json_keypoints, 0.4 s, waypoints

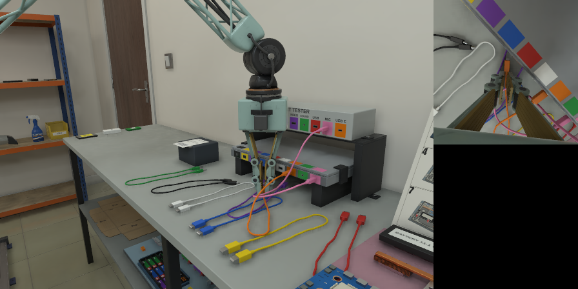R 807 -374 26, 0 0 -100, 62 -78 0, 6. Camera 268 -917 343, 56 79 -25, 81 -59 -4
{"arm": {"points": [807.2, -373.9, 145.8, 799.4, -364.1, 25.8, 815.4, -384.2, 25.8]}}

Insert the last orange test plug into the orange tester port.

{"arm": {"points": [758.5, -368.2, 161.7, 752.3, -360.7, 41.7, 764.7, -376.3, 41.7]}}
